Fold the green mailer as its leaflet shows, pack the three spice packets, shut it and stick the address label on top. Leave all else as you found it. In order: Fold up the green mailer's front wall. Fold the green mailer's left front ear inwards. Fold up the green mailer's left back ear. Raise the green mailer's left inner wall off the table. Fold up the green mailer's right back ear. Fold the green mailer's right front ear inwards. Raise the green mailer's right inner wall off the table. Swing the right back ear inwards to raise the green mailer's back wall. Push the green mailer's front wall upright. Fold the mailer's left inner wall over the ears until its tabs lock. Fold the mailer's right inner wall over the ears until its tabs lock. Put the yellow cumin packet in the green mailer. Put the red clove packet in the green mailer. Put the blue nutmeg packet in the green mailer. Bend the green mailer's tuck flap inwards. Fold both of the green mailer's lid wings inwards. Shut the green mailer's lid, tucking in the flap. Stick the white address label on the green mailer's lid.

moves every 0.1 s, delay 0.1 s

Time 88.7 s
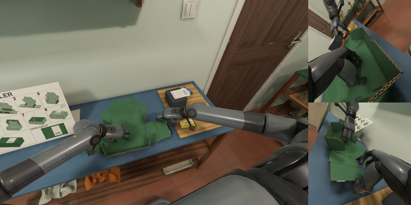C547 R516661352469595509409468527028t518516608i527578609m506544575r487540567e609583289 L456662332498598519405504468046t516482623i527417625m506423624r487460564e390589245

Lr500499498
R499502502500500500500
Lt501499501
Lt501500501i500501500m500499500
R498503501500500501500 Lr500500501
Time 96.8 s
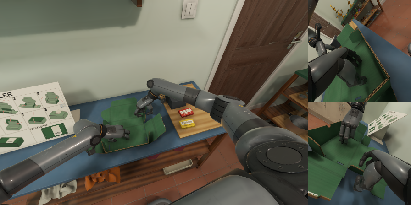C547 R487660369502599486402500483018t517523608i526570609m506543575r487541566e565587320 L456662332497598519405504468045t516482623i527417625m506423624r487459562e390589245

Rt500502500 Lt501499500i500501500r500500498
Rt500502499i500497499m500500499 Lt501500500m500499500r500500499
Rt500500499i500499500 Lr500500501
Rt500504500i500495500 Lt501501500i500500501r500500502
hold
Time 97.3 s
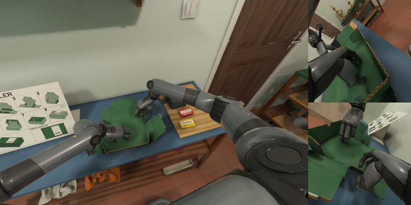C547 R487660369502599486402500483014t517525607i526566609m506544575r487540567e565587320 L456662332497598519405504468046t516482623i527417624m506423624r487459562e390589245

Ri500495500 Lt501500500r500500502
Rt500503500i500495500 Lt501498501i500501500m500501500r500500501
Ri500495500 Lt501497501r500500499
Rt500503500i500495500 Lm500502500r500500498
Rt500503500i500495500 Lm500501500r500500497
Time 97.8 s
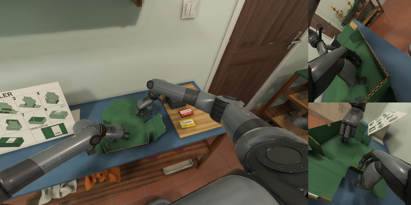C547 R487660369502599486402500483004t517530608i525558609m506544575r487540567e565587320 L456662332497598519405504468045t516482623i527417625m506424624r487459562e390589245

Rt500503500i500495500 Lt501499500
Rt500504500i500495500 Lt501500500i500501500m500499500r500500499
Rt500504500i500496500 Lr500500501
Rt500504500i500499500 Lt501501500r500500502
R500502502t500503498i500497498r500500499 Li500500501m500499500r500500503
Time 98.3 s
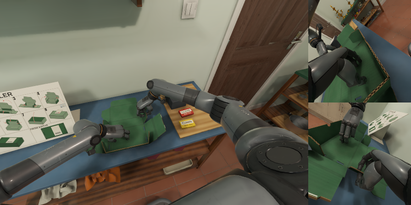C547 R487660369502599486402500483000t517533608i524553609m506544575r487540567e565587320 L456662332497598519405504468046t516482623i527417624m506423624r487459561e390589245

Rt501506496i500493495m500500497r500500497
Rt501510495i499490493 Lr500500502
R499499498500500500500m500500497r500500497 Lt501499501
R499495493501500500500i499489494m500500497r500500497 Lt501498501i500501500m500501500r500500499
R499494490502500500500m500500497r500500497 Lr500500498
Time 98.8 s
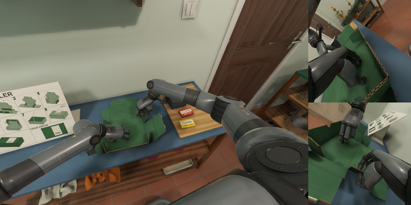C547 R486659367502599487402499483000t517536607i524552609m506544571r487540563e567587320 L456662332498598519405504468045t516482623i527417625m506423624r487459564e391589245

R499495489502500500500t502509496m500500497r500500497 Lt501498500r500500497
R499496488502500500500i499490493m500500497r500500497 Lt501499500
R498496487502500500500 Lt502500500i500501500
R498498486502499500500t503510495i499489493m500500497r500501497 L497513500499499501500t502501500m500499500
R497498486502499500500 Li500501500r500500501
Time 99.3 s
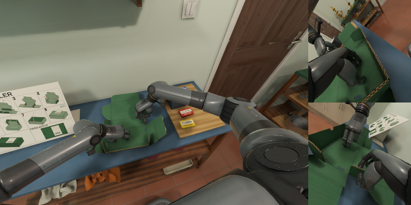C547 R486657361501600492401500483000t516536607i524551609m506544566r487541559e574586318 L456662332498598519405504468045t517481623i527416625m506424624r487459561e390589245

R496499488 Lr500500502
Rm500501498r500501499 Lt500501501
Lt501499500r500500502
L497513498t501497500i500501500m500501500
R496499498500499501500 Lr500500499
R499499494506501501500
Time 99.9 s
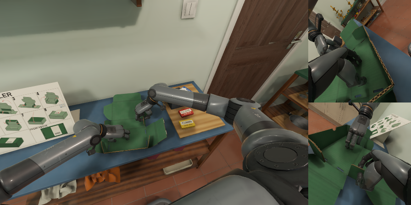C547 R486657358502600493401501483000t517534608i524550610m506545564r487542557e576586317 L456662332498598519405504468047t516483623i527417624m506423624r487459563e390589244

R503498489513502501500 L497513498r500500498
R505498483517502502500
R503499479518502503500 Lt501499501
R502502478518502503500 Li500501501m500499500
R502505478518502502500 L497513499t502500501r500500501
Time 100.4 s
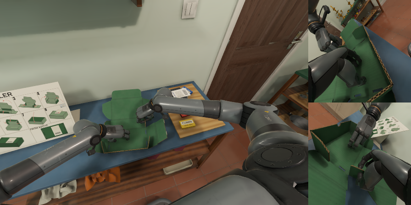C547 R488655353499598520401501488000t516534608i524550609m506545564r487542557e590586309 L456662332498598519405504468046t515482623i527416624m506424624r487459561e390589245

R502508479518502502500 Lt502501500
R501511480518502502500 Lr500500502
R502514482518502502500 Lt502500500i500501500
R503516484518502502500 Lt502499500m500501500
R502513489512501501500 Lt502498501i500501500r500500499
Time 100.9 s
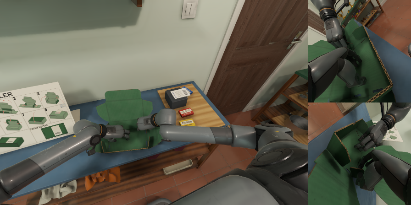C547 R489658345496585552400500493000t516535607i524550609m506545564r487542557e596600290 L456662332498598519405504468046t515482623i527416625m506423624r487459563e390589245

R500508495505501500500 Lr500500498
hold
Lt502499500
Lt502500500i500501500m500499500
R499504499 Lt502501500r500500501
R499506497499501499500 Lr500500502
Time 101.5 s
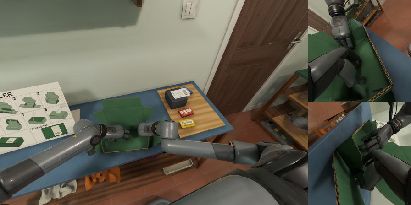C547 R490660343496581559400499494000t516536607i524550609m506545564r487542557e596603286 L456662332498598519405504468046t515482623i527416624m506423624r487459561e390589245

R499507497
Rt503510496i499489491r500501500
Lt502499501
Lm500501500
R499504499500500500500 L497512499t502495501i500502501m500503500r500500499
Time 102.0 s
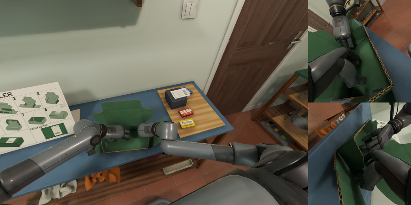C547 R490661342497581559400499495000t516535607i524550609m506545564r486543557e595604285 L456662332497598519405504468046t515482623i527416624m506423624r487459563e390589245

R499504499505500500500 L500496500499501501500t502488499i500505501m500506499
R500504499511500500500 L503476501499502500500t503480496i499510500m500509498r500500497e494486504
R500503498515500500500 L507457503t501504500i499507500m500498500r500500502
R501503498516500500500 L509452499499499500500r500501505
R502503498511500499500 L509465493499491498500
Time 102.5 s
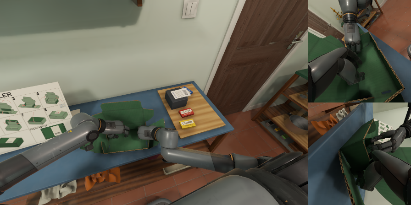C547 R490660342495568573400499495000t516535607i524549608m506545564r486543557e594611272 L459648331497598517405503469035t517477623i526424625m506426624r487460564e388583245

L506483493500487497500m500498501
L503497495
L501501499500498499500
hold
R500500500500500500500 L500500500
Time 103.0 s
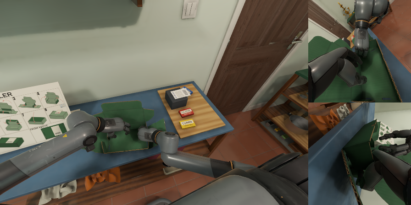C547 R490660341496565576400499495000t516535607i524549608m506545564r486543557e593612269 L461643329498599517409505458042t517482623i526424625m506424625r487460567e386583242

hold
Rt505512496i499490493
hold
hold
R500503500501500499500 L502500496500493499500
R501504500 L504500492500487497500
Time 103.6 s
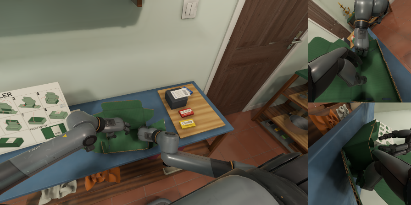C547 R490660341495565576400499495000t516535608i524549608m506545564r486543557e593612269 L461643328498599517411506454042t517482623i526424625m506424625r487460567e386584240

R501504500501500498500 L505499489501484495500
L505499489501483495500
L506501488500481495500
L507502486500478495500
L507502485501476494500
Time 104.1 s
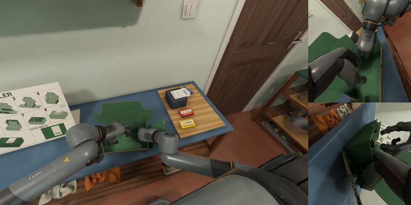C547 R490660341496564576400500495000t516535608i524549609m506545564r486543557e593612269 L464643322501599517433514427042t517482623i526424625m506424625r487460567e390596227

L507501484501476494500
L507503485501476494500
L506507486501476494500
L505521489501481496500
L504532492500488498500
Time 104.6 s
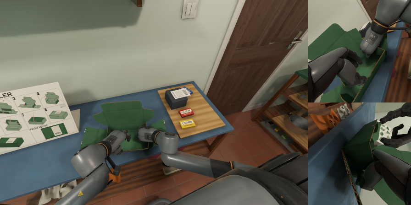C547 R490660342496564576400500495000t516535608i524550609m506545564r486543557e593612269 L467647314505598520471520406042t517482623i526424625m506424625r487460567e404612210

L502525496500494499500
hold
hold
hold
R501504500503500500500t505512494 L500498505
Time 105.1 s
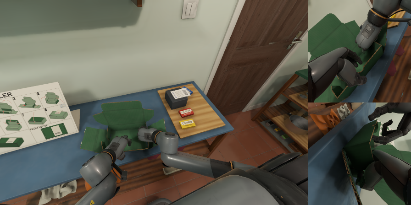C547 R490660341496564576400500495000t516535608i524550609m506545564r486543557e593612269 L468653313505598520476521405042t517482623i526424625m506424625r487460567e409615206

R501504500505500500500 L499495509
R501504500506500499500 L499497510
R501504500506500499500 L499500509
L499501508
L499502508
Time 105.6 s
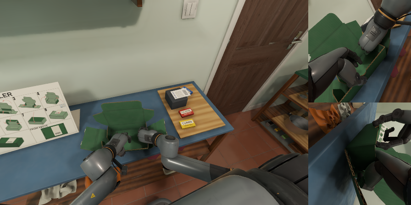C547 R490660342495557582400500494000t516535608i524549608m506545564r486543557e591615263 L467652318505598520476521405042t517483624i526424625m506424625r487460567e409615211

L499502508
L499502508
L499502508t499499500
R501504500501500499500 L499502507t499498500
R501504500505500500500 L499502505
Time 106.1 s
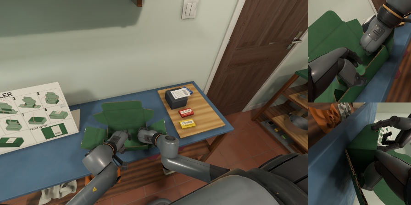C547 R490660342495557582400500494000t516534608i524549608m506545564r486543557e591615263 L467653321505598520476520405045t517485624i526424625m506424625r487460567e409616214

R501505499508500500500 L499501503t499495500
R501506498510500500500 Lt500495500
R501507498510500499500 Lt500494500
Rt505513493i499491494
R502508499504500499500t502513493 Lt500495500
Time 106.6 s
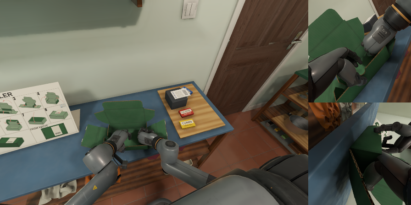C547 R490660342495547588400500495000t517534609i524549608m506545564r486543557e586619252 L467653322505598520476521405043t517483624i526424625m506424625r487460567e409616215

hold
Lt500495499
hold
R501507501505499500500
L500494501
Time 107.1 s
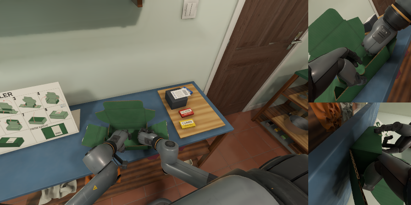C547 R490660342496548587400501496000t516534609i524550609m506545564r486543557e587618254 L467653322505598520476521405042t517482624i526424625m506424625r487460567e409616214

L500478497
L497467497500504500500e482488504
L489471501500511499500e468476508
L482481505501518499500t500501500
L479490507501521498500t500503501
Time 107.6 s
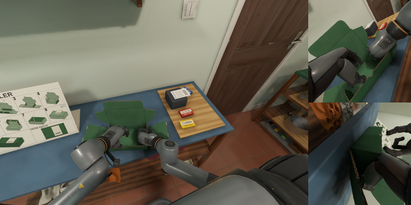C547 R490660341496549587400501496000t515534609i524550609m506545564r486543557e587618254 L463641321508598521463522410038t517479623i526424625m506424625r487460567e398606217

L478496507501522498500
L478498508501522498500t500502500
L478498508501521498500
L478498508501520498500
L478501508501519499500e487464519
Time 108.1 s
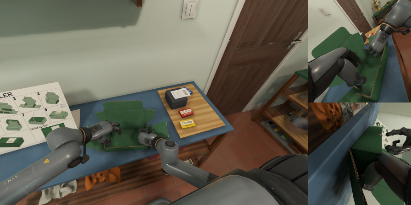C547 R490660341496549587400501495000t515534609i524550609m506545564r486543557e587618254 L452639324519597518431526432041t517482623i526424625m506424625r487460567e381581226

L480507508501518499500e497487514
L486512505500516499500
L493508503500509499500
hold
hold
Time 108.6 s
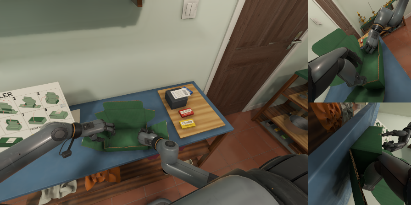C547 R490660341496549587400501495000t515534608i524550609m506545564r486543557e587618254 L446642326523596515419528449041t517482623i526424625m506424625r487460567e381578230

hold
hold
hold
L501502503
hold
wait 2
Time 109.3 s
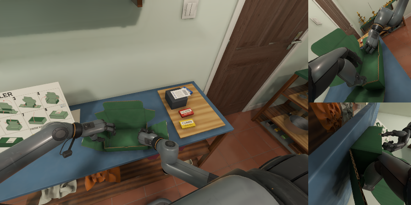C547 R490660341496549587400501495000t515534608i524550609m506545564r486543557e587618254 L446643326523596515419528449041t517482623i526424625m506424625r487460567e381579230

L499505499
L499508497
R500506503504499500500 L499509498499499500500
R500506503502499500500 L500507501
R500505503501500501500 L502506504
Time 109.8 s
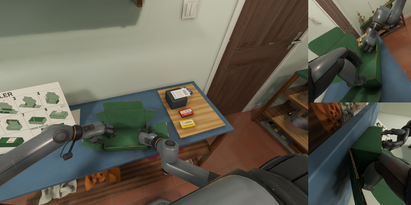C547 R490660341496550587400501494000t515534608i524550609m506545564r486543557e588617256 L446646325523596515419527448042t517482623i526424625m506424625r487460567e381580230

R500505503501500501500 L503506505
R500505503501500500500 L503506506
L503507506
Lt499502501
hold
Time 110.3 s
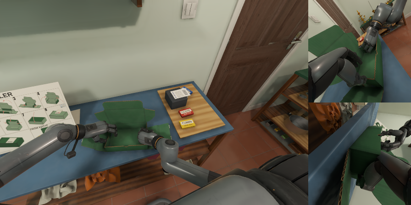C547 R490660341496551586400500495000t515534608i524550608m506545564r486543557e587618256 L447647327523596514419527448040t518481623i526424625m506424625r487460567e382581232

L499505502t499503501
hold
hold
Lt499502500
R501505502
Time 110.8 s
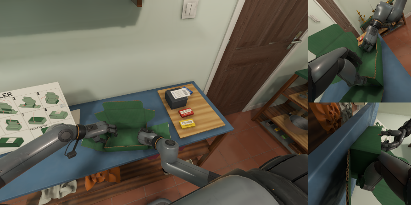C547 R490660341496551586400500495000t515534608i524549608m506545564r486543557e587618255 L447648327523596514419527448043t516484624i526424625m506424625r487460567e382581232

hold
R501505502503500500500 Lt501499500
R501505502505500500500 L499498501
R501505501505499499500 L489483500500502500500t501498500
L477469499500504499500
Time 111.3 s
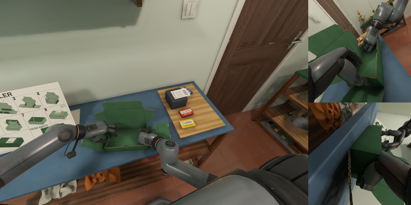C547 R490660341496549587400500495000t515534608i524549608m506545564r486543557e586618253 L445645327523596514419527448043t517483624i526424625m506424625r487460567e381580231

L463474499500508499500
L454487498500512499500
L449494497501514498500
L449498497501514497500e502501507
L449504497502512494500e504505511
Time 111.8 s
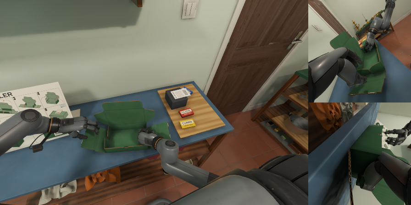C547 R490660341496549587400500495000t515534608i524549608m506545564r486543557e587618254 L419637325530595511410532469042t517482624i526424625m506424625r487460567e380578230

L449510497503508490500e507512513
L450519496504502485500e511519516
R501505502504500500500 L456523497504498483500e517523519
L474517498503498488500
hold
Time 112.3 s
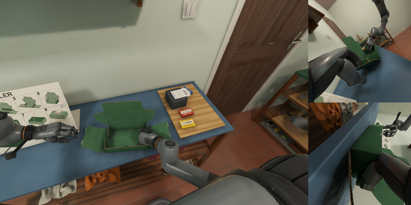C547 R490660341496549587400500495000t515534608i524549608m506545564r486543557e587618254 L400644323551584517420554474042t517482624i526424625m506424625r487460567e387586238

L499501501
L500500501
hold
hold
L502518497501498496500
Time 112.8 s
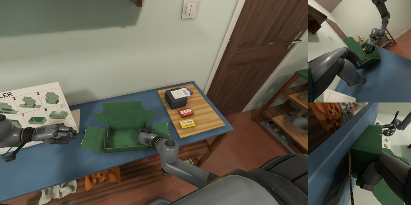C547 R490660341496549587400500495000t515534608i524549608m506545564r486543557e587618254 L399644323551584517420554474042t517482624i526424625m506424625r487460567e386586238

L506532494503496491500
L512528496503497489500
L516514500503499491500
L517500503501501495500
L516490503500502498500
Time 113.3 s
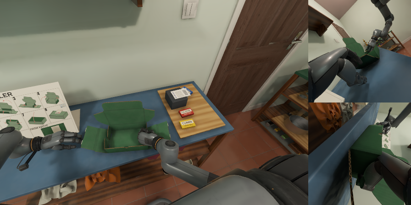C547 R490660341496549587400500495000t515534608i524549608m506545564r486543557e587618254 L406653322563575522430566475042t517482624i526424625m506424625r487460567e392594240

L514485503500503500500
L514486503
L516487504500503500500e495495494
L517489504500503500500
L518490505500503500500
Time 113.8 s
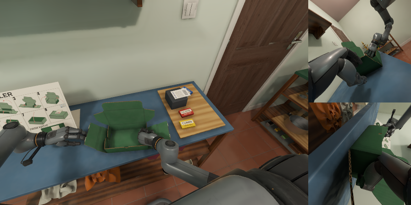C547 R490660341496549587400500495000t515534608i524549608m506545564r486543557e587618254 L415645323564575519428566479042t517482624i526424625m506424625r487460567e389592236

L518491504500504500500
L518492504500504500500
L519494504500503500500
L520495504499503500500
L522496504499504500500
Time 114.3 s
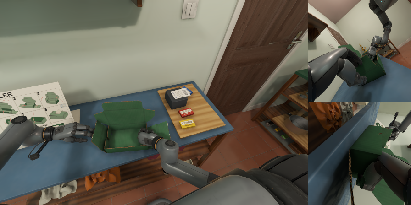C547 R490660341496549587400500495000t515534608i524549608m506545564r486543557e587618254 L424641324565575515427566483042t517482624i526424625m506424625r487460567e390592236

L529500505499505503500e501498507
L533504506499506507500
L526506506499505509500
L517506505499504509500
L511507504498504510500i500498500
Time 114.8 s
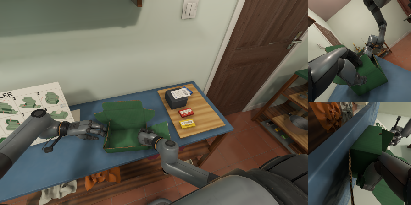C547 R490660341496549587400500495000t515534608i524549608m506545564r486543557e587618254 L437642326557582508419557489042t517482624i526425625m506424625r487460567e390591240

L511508503498503510500
L512511503498503513500
L513514503499502517500
L511515503499501519500
L508514502498501519500
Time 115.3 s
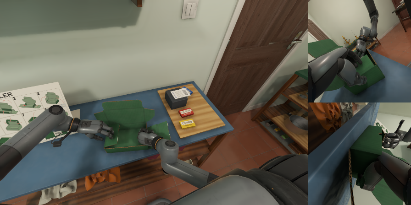C547 R490660341496549587400500495000t515534608i524549608m506545564r486543557e587618254 L443648327533594503406533492042t517482624i526424625m506425624r487460567e390588244

L505514502498501519500e497488509
L502513501498500519500i500501500e497487510
L498511501498500519500
L496509501498500519500
L495507501498500519500
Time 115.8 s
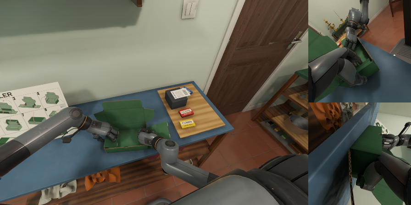C547 R490660341496549587400500495000t515534608i524549608m506545564r486543557e587618254 L442654327499600499400499492042t517482624i526424625m506423625r487460567e389582249

L494504501499500517500
L496502501499500511500
Lm500501500
hold
hold
